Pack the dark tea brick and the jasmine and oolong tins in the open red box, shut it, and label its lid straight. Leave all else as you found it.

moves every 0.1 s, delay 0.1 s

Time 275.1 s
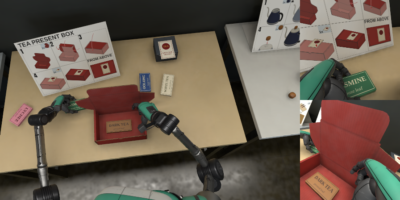C567 R479747336457590496466488593050t515503624i515591625m506543574r490540566l479539559e559764278 L396775360553584513524499403034t515487624i514421625m506456569r490460561l479461555e384762251

Lt501481497i503520497m500500497l500500498
R500500500 Lt500485498i502516498m500500497r500499497l500499498
R505500501501498499500 L500498500t500486498i502515498m500500497l500499498
R512501503503496497500 L500494499t499485498
R522503505505493496500 L500487496t500482498i501518497m500499498r499499499l500499499
R531504507507491494500 L499481491t501480498i501520497
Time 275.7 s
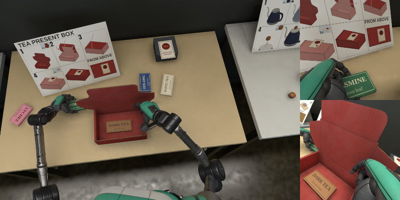C567 R482748337459591497462486591050t515502624i515591625m506543574r490540566l479539559e561764277 L396774360553584512525499403035t514488624i516421625m506456564r490459557l479460552e384762251

R539505508508488493500 L497478480500502500500t502479497i502521496m500499499r500498499l500499499
R543506510509486492500 L496478470500503500500
R544506510510486492500 L499478461500503500500
R544506510510486492500i500501500 L504479456500504500500
R543506510510486492500 L513478457500505500500
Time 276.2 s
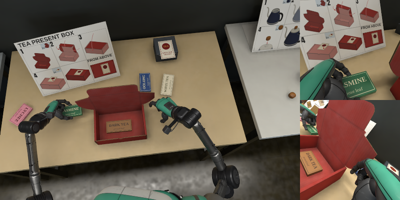C567 R503751342471596504441479578050t515502624i515591625m506543574r490540566l479539559e575761271 L395763346553584511522499402035t514488624i516421625m506455563r490457556l478459551e379762244

R540507513510486492500 L523477462499505500500
R532507516510486491500 L533479471499504499500
R522507520509486491500t500499500 L541483479499504499500
R511507524509486491500 L547489489
R502506528510486492500 L551493497
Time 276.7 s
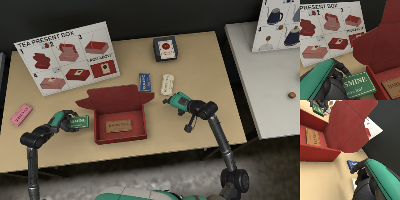C567 R521755351484598515420478556051t515502624i515592625m506543574r490540566l479539559e582756268 L410753330554584508515499401035t514488624i516421625m506455563r490457556l478459551e377763235

R492506531511486492500 L554496502500501500500
R484505532511486492500 L555498503
R476504534510487491500 L555499503500501500500
R469502535510487492500 L554498503500501499500
R463501536511486492500 L551498504500501499500
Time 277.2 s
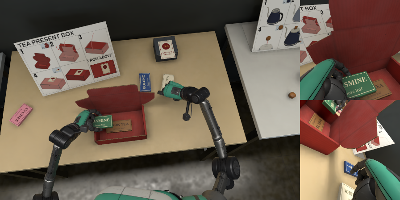C567 R514758368493595529406484530051t515502624i515592625m506543574r490540566l479539559e573752280 L438752331554584507514499401035t514488624i516421625m506455563r490457556l478459551e383765245

R461501536511486492500 L546499503
R461501536511486492500 L535499502
R461502535511487492500 L523499501
R465505531510488492500 L511499501t503479497
R471509526508490494500
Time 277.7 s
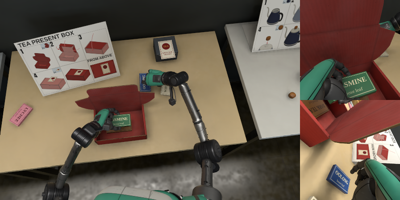C567 R495759387497590544400495504051t515502624i515592625m506543574r490540566l479539559e553743295 L457751333554584506513499401035t514488624i516421625m506455563r490457556l478459551e392766254

R480513518506493496500
R488516511504496498500
R495515505
R498511501
R500506499
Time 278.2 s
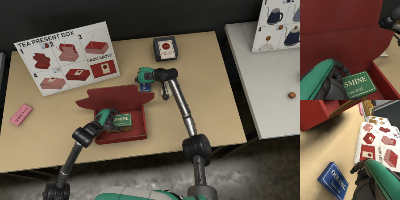C567 R488766395497587550400500494051t515502624i515592625m506543574r490540566l479539559e541737299 L457751333555584507513499401035t516488624i516421625m506455563r490457556l478459551e393766255

hold
R500499500
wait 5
R500499499
hold
hold
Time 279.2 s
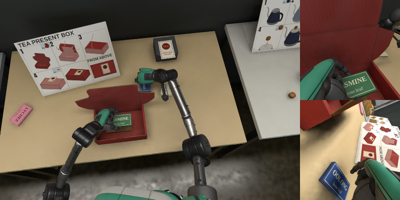C567 R487767394497587550400500495051t515502624i515592625m506543574r490540566l479539559e542738299 L457751333555584506513499401035t516488624i516421625m506455563r490457556l478459551e393766255

hold
L500506499
L500513500
L500524500
L500531501501500500500
L500533500
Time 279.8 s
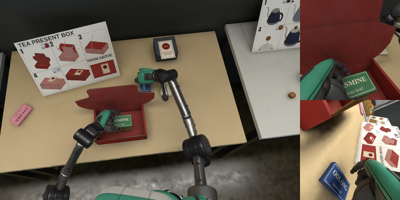C567 R487767394497587550400500495051t515502624i515592625m506543574r490540566l479539559e542738299 L457756333554584506513499401035t516488624i516421625m506455563r490457556l478459551e393768251

L499529500t501484498i501516498
L500521500t500494500i500505500
L500513500t500501500i500499500
L500506500i500499500
Lt500502500i500499500
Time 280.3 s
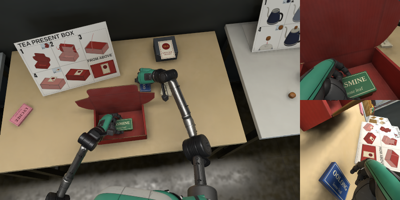C567 R487767394497587550400500495051t515502624i515592625m506543574r490540566l479539559e542738299 L457770333554584507513500401037t515489625i515420625m506455563r490457556l478459551e392772244

L500501500t500502500i500498500
Lt500505500i500494500m500500502r500501501l500501501
Lt500507500i500491500m500501506r500503503l501503503
Lt500505500m500502507r500502506l500501504
Lm500501507r500501504l500501503
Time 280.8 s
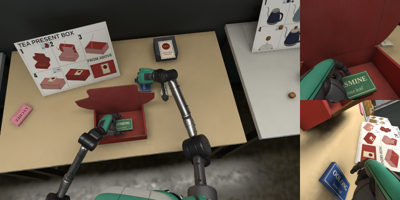C567 R487767394497587550400500495051t515502624i515592625m506543574r490540566l479539559e542738299 L457771333554584507513500401046t515495625i515413626m506456565r490459557l478460552e392772243

Rt500502500i500499500 L500498499m500500505r500500503l500499504
R499503500 L500492499m500500504r500500502
R499506500t500505500i500496500 L500484500l500500503
R499511501t500507500i500491500 L500472500m500500501r500500502
R499513501t500509500 L499462499i500501500r500500503l501501502
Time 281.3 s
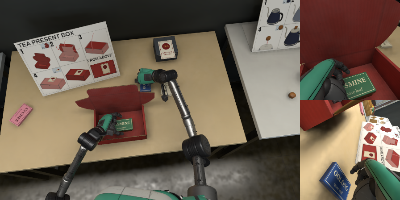C567 R487768394497587550400500495048t515504624i515590625m506543574r490540566l479539559e541738298 L457768333554584507513500401049t515497624i515410625m506457574r490460563l478460558e392771245

R499512500t500506500i500494500 L494458497500498500500t500499500l501500501
R499510500t500505500i500495500 L486461496501496499500t500497500i500503500
R499506500t500499500i500499500 L473468492501493498500t500496500i500504500
Rt501512499i501488499m500500499r500500499l500501499 L460474489502490497500t500489500i500510500m500500498r500500498l500500499
Rt503526496i503476496m500500497r500500497l501501498 L454479489502488497500t500497500i500502500m500500501r500500501l500500501
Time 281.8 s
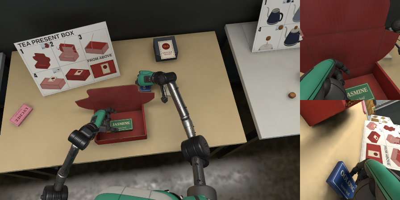C567 R487774395497587550400500495037t514511624i515582625m506543574r490540566l479539559e540740298 L451748331555583511519501402046t516495624i515412625m506457574r490460566l479461559e390766252

Rt504536492i504467492l501501497 L454482490502488497500t500493500i500507500m500500499r499500500l500500499
Rt503533493i503469493m500500497r500500497 L464487493501491498500t500502500i500498500m500500501r500500501l500500501
Rt503532493m500500497r500500497l500500498 L475492497501494499500
Rt503529494i503471494m500500497r500500497l500500498 L487496500
Rt502525495i503475495m500500497r500500497l500500498 L495499500500499500500
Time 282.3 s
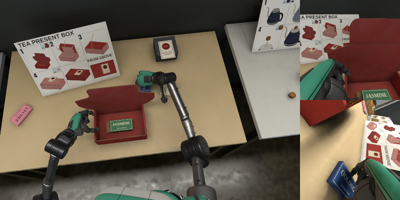C567 R487774395497587550400500495034t515513624i515580625m506544570r490540562l479540556e540740298 L431740328556580524536503407038t516490625i515417626m506457574r490460566l479461559e383765244

Rt502522496i502478496m500500497r500501497l500501498
Rt502520497i502480497m500500497l500501498
Rt502517498i502482498m500500497r500501497l500501498 L500499500500499500500t500499500i500501500
R501497500i502483498m500500497l500501498 L494499500500498499500
R501494499t501516498m500501498r500501498 L486498500501496499500t500498500i500502500
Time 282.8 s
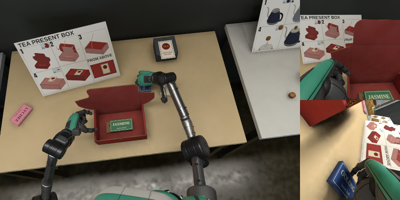C567 R487774395497587550400500495034t515513624i515580625m506544565r490541558l478541553e540740298 L430740328555580525537503407040t516491625i515416625m506457574r490460566l479461560e383765244

R503486497t501518498 L474495503501492498500t500496500i500504500l500500499
R507480494t501520497i502481497r500501499 L464492507502489497500t500499500i500502500l501500500
R516476487t501521497i502480497 L457489512502487497500t500497500i500503500
R524476480i501479497 L453486517503486497500t500493499i501507499m500500498r500500498l500500498
R533477473t501521497i501479496 L453483520503486497500t500499500i500502500m500499500r499500500l500501500
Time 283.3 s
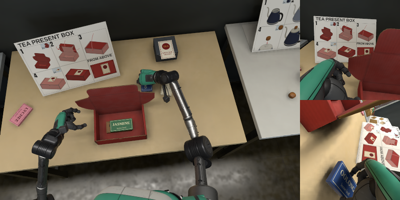C567 R490767392497586550400500495035t515513624i516580626m506545563r490542556l478542551e545741297 L415737331554577534551503414035t516488625i515419626m506457574r491460566l479461560e381765241

R538479469 L454483521502486497500i500498500m500500501l500500501
R541480467 L459485520502486497500l500500501
R540480466499499500500 L465488518503488497500r500500501
R533481462499498500500 L475493513502491498500
R524483458499498500500t501520497i502481497 L485496508501494499500
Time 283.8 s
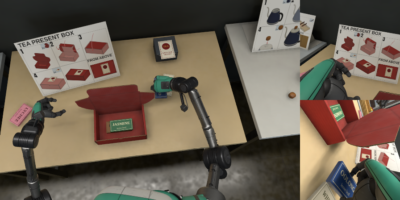C567 R509755377497586551400500494035t515513624i515580625m506545563r490543556l478542551e565747289 L393729343549572550570502428033t515487625i515420625m506457574r490460566l479461560e378760245

R514485454499498500500 L494498503
R505487450499498500500
R496489448499497500500e523502479
R490490450
R481493458499498500500
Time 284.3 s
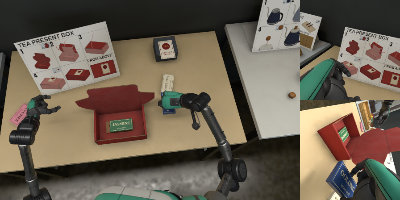C567 R514748353495586551400500491035t515513624i515580625m506545563r490543556l478542551e580750277 L389728345547571553573502432033t515487625i515420625m506457574r490460566l479461560e378759246

R470497468 L500500500500499500500
R458501479499499500500
R450502487
R446503492
R445503493
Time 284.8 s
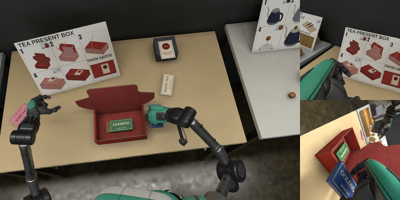C567 R497746338495586550401501489035t515513624i515580625m506545563r490543556l478542551e576751278 L389728345546571553574502433033t515487625i515420625m506457574r490460566l479461560e378759246

R444504493
R445504493
R448504494
R454503495
R466502496
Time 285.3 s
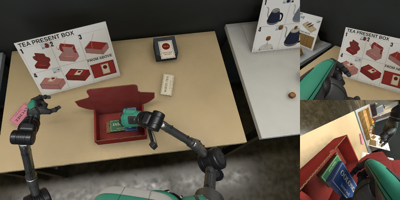C567 R469749335495587550401501489035t515513624i515580625m506545563r490543556l478542551e557752288 L389728345546571553574502433033t515487625i515420625m506457574r490460566l479461560e378759246

R479501497
R490501499
hold
hold
hold
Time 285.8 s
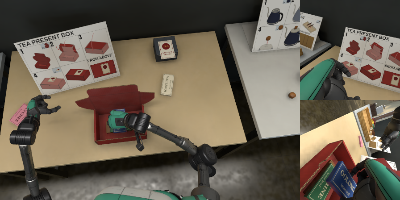C567 R458750334495586550401501489035t515513624i515580625m506545563r490543556l478542551e549752291 L389728345546571553574502433033t515487625i515420625m506457574r490460566l479461560e378759246

R500505500
R500511500
R500521500
R500527500501499500500
R500527500
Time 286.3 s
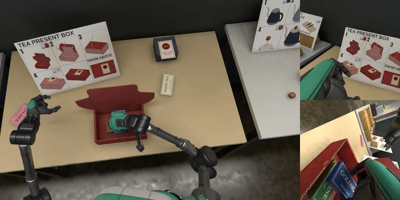C567 R458756334495586550401501489035t515513624i515580625m506545563r490543556l478542551e551754289 L389728345546571553574502433033t515487625i515420625m506457574r490460566l479461560e378759246

R501522500t500515498i502485498
R500516500t500505500i501495500
R500510500t500499500i500501500
R500505500t500499500i499501500
Rt500499500i499502500
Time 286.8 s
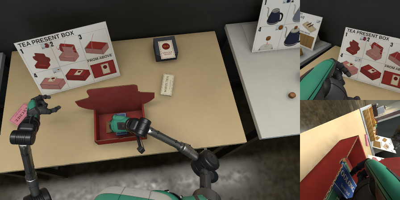C567 R458765334494586551401501488037t515511624i515581625m506545563r490543556l478542551e553758285 L389728345546571553574502433033t515487625i515420625m506457574r490460566l479461560e378759246

Rt500498500i500502500
Rt500495500i500505500m500500502r500499501l500499501
R500500500t500492500i500508500m500499506r500497503l500500503
Rt500494500m500498507r500498506l500499504
Rm500499507l501497504
Rm500500505r500500503l501498504
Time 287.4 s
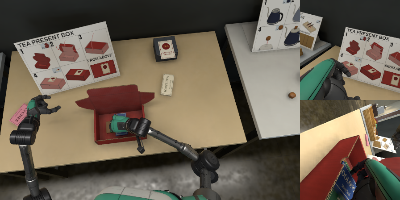C567 R458766334495586551401501488048t515503624i515590626m506543569r490540559l478541554e553758285 L389728345546571553574502433033t515487625i515420625m506457574r490460566l479461560e378759246

Rr500500502l501499504
Rm500501502r500500502
Rr500500502
Rr500500502
R500499500r500500502 L501500500
R500494500 L505502504
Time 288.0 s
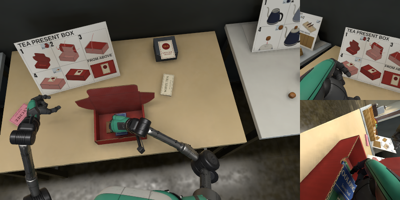C567 R458766334494586551401501488050t515502624i515590625m506544574r490540565l479539559e553758285 L389728345546571553574502433033t515487625i515420625m506457574r490460566l479461560e378759246

R501487499 L510504509
R501477499 L516507514
R500470500500501501500t500501500 L520509517
R500464500501502503500t501506500i501495500m500500499r500500499l500500499 L519509516
R501463501501504506500t500502500i500498500m500499500r500500501l500500501 L515507513
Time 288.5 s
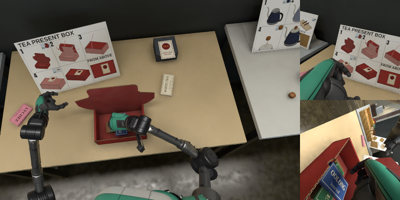C567 R458755334494586551401500489049t515503624i515590625m506544574r490540566l479539559e552755288 L396732351546571553574502432033t515487625i515420625m506457574r490460566l479461560e381760250

R503466501501507509500t500505500i500496500r500501500l500501500 L508503507
R503470502502509512500t500501500i500499500m500500501r500500501l500500501 L503501502
R503473503503510514500t501500500i501500500 L500500500
R503474503502510515500t500501500i500499500
R504474504502511515500t500501500i500499500
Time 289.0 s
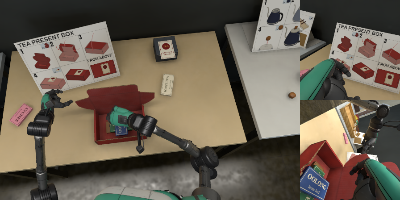C567 R459739336485582555402480503043t515507624i515587625m506544575r490540566l479539560e552754289 L399733354546571553574502433033t515487625i515420625m506457574r490460566l479461560e383760252

R504474504503511515500t500502500i500498500e497509495
R503475503503511515500t500504500i500496500m500500499r500500499l500500499
R502475503503511515500t500501500i500498500
R503476503503511515500t500504500i500496500
R503478503503511515500t500510499i501491499m500500498r500501498l501501498
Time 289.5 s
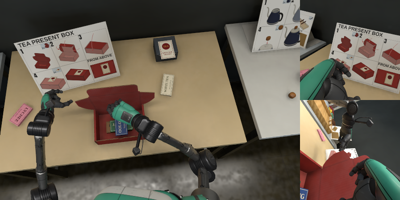C567 R461725338476574563413454520039t515510624i515583625m506544574r490540566l478539559e551758286 L399733354546571553574503433033t515487625i515420625m506457574r490460566l479461560e383760252

R503480504502511515500t499500500i500499500m500500501r500500501l501500501
R502481505502511515500t500506500i500494500m500500499r499500500l501500500
R502483505503512515500t500499500i499501500m500500501r500500501l500500501
R502483505503512515500t500501500
R503486505503511514500i500501500e491508493
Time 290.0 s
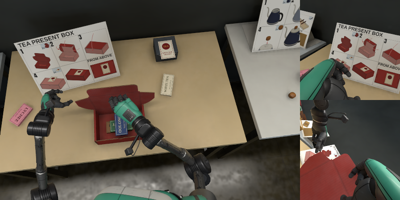C567 R462715341471563572434432533029t515516624i515577625m506544573r490540566l479539559e546763283 L399733354546571553574502433033t515487625i515420625m506457574r490460566l479461560e383760252

R503488506503511514500e498504496
R504492506503511515500e501504496
R504494507503511515500e500505495
R504496507503511515500e498505494
R504496507503511515500e496504495
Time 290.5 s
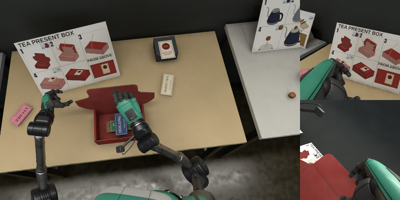C567 R464710345471552580461417540031t515515624i515578625m506544574r490540566l479539559e543767280 L399733354546571553574502433033t515487625i515420625m506457574r490460566l479461560e383760252

R503497506502511513500e496503497
R503497506502509512500e497500500
R502497505502507509500e499499501
R501500503501504505500e500499502
R501499501501502503500
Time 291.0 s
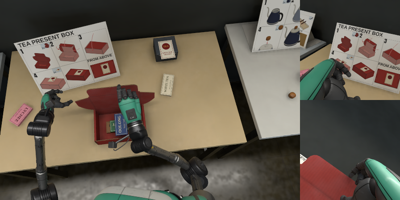C567 R465708348474543587486410540031t515515624i515577625m506544574r490540566l479539559e542768279 L399733354546571553574502433033t515487625i515420625m506457574r490460566l479461560e383760252

R501500500500501501500
hold
hold
R499501505
R499502509
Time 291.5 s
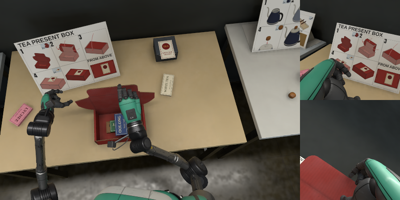C567 R466708348474542587488409541031t515515624i515577625m506544574r490540566l479539559e542768279 L399733354546571553574503433033t515487625i515420625m506457574r490460566l479461560e383760252

R499504512
R499506511
R500506503
R501504493
R502503487e505503496
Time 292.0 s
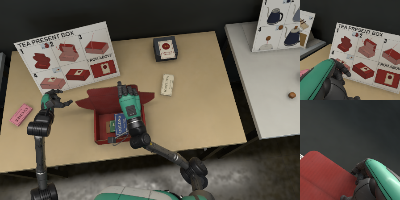C567 R465711352474543587488409541031t515515624i515578625m506544574r490540566l479539559e542768279 L399733354546571553574502433033t515487625i515420625m506457574r490460566l479461560e383760252

R502503484
R502505484
R502506485
R502506486
R502508487
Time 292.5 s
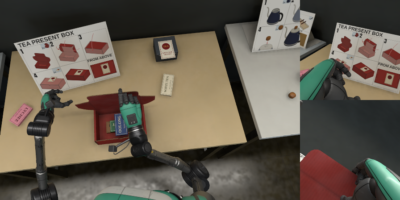C567 R466713344474542587488409540032t515515624i515580625m506544574r490540566l479539559e544770276 L399733354546571553574503433033t515487625i515420625m506457574r490460566l479461560e383760252

R501511488i500496500
R501513489
R501515490i500493500
R501518491i500492500
R501522493i500489500e510506487
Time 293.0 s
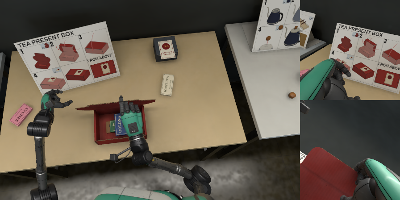C567 R467717337474541587488409539034t515515624i514585625m506544574r490540566l479539559e546774270 L399733353546571553574503433033t515487625i515420625m506457574r490460566l479461560e383760252

R501526496i501485500
R500530500i501481500
R500532504i502479500m500500501
R499528505i502478499
R499525506i502480499
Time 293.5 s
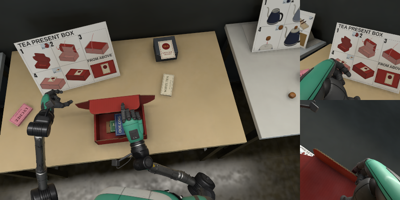C567 R467728334474541587488409539032t515515624i515580625m506543574r490540566l479539559e551777263 L399733354546571553574502433033t515487625i515420625m506457574r490460566l479461560e383760252

R499520508499500499500
R499516510e504499499
R498513511e503498502
R499509510i501495499
R499505506i500498499
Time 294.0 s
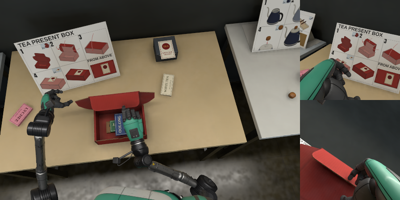C567 R467736338475542587487409540026t515515624i516569625m506543575r490540566l479539559e553778260 L399733354546571553574503433033t515487625i515420625m506457574r490460566l479461560e383760252

Ri500500499
Ri500502500
Ri500503500
R500501501i500503500
Ri500503500
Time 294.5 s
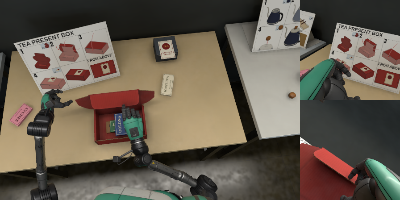C567 R467736339475542587487409540028t515515624i516574625m506543575r490540566l479539559e553778261 L399733354546571553574503433033t515487625i515420625m506457574r490460566l479461560e383760252

hold
Ri499501500
hold
Ri500500501
hold
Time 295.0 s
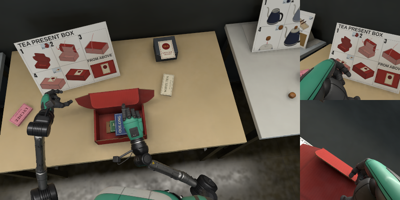C567 R467736339475542587487409540030t515515624i515578625m506543575r490540566l479539559e554778261 L399733354546571553574503433033t515487625i515420625m506457574r490460566l479461560e383760252

R500497499
R501493496
R501487491
R502481487
R502473485499501501500
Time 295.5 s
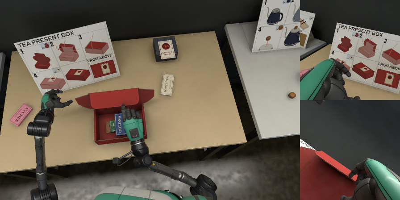C567 R467733337475542587487409540031t515515624i515578626m506543575r490540566l479539559e553778261 L399733354546571553574503433033t515487625i515420625m506457574r490460566l479461560e383760252

R503467487497501503500i500499499
R503461493494502505500e473493520
R503457500491503507500i500501499e470484533
R502453508489504509500i500501500e470470547
R502452514487504511500t500499500i500501500e474457552
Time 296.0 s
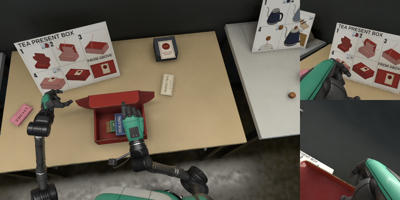C567 R468714333474549583496413549031t515515624i515578625m506543575r490540566l479539559e543775270 L399733354546571553574503433033t515487625i515420625m506457574r490460566l479461560e383760252

R505455519486504512500e481453547
R510462521486504512500i500501500e490456537
R519476525486504512500e504466526
R526488530487504512500e517475517
R533499534487505512500e523486508 L501499500
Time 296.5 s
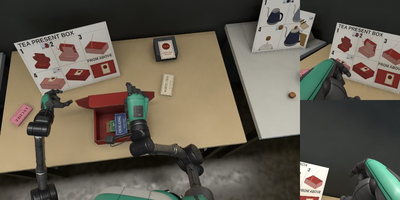C567 R474696344467561572518430569032t515514624i515579625m506543575r490540566l479539559e536754291 L399733354546571553574502433033t515487625i515420625m506457574r490460566l479461560e383760252

R537505536487505512500t500499500i500501500e518496501
R539508537486504512500e512502498
R538510537486504512500
R537512535487504512500
R536515531487505511500
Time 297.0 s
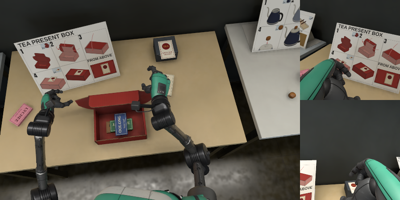C567 R492700362458569558537454581033t515514624i515580625m506543575r490540566l479539559e544751292 L399733354546571553574502433033t515487625i515420625m506457574r490460566l479461560e383760252

R532523523488505511500
R526531515488505511500
R520541506488504510500
R516546498489504509500
R513547495490504508500e507526478
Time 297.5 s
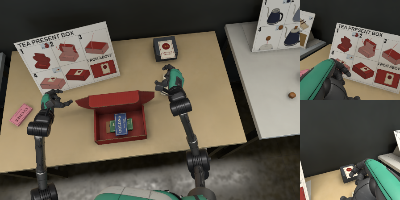C567 R506716370447571546550482585033t515514624i515580625m506543575r490540566l479539559e545756288 L399733354546571553574502433033t515487625i515420625m506457574r490460566l479461560e383760252

R511541495491503508500
R508530496493502506500
R505520497496501503500
R502510498498500501500
hold
